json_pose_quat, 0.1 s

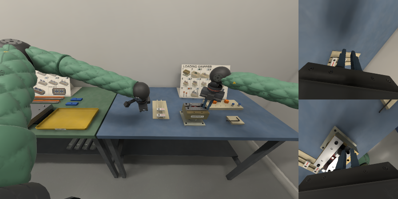R 701 -220 129, 0 0 -100, -40 -92 0, 14. L 627 173 114, 49 11 -87, 79 38 49, 15. Base. Camera 148 19 534, 79 19 -58, 23 -97 0
{"right": {"position": [0.701, -0.220, 0.129], "rotation": [0.001, 0.979, -0.206, 0.001], "gripper": 0.014}, "left": {"position": [0.627, 0.173, 0.114], "rotation": [0.180, 0.526, 0.810, 0.187], "gripper": 0.015}, "base": [0.000, 0.000, 0.000]}

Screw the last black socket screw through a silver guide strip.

{"right": {"rotation": [0.000, 1.000, 0.016, 0.001]}, "left": {"position": [0.627, 0.174, 0.114]}, "base": [0.000, 0.000, -0.001]}
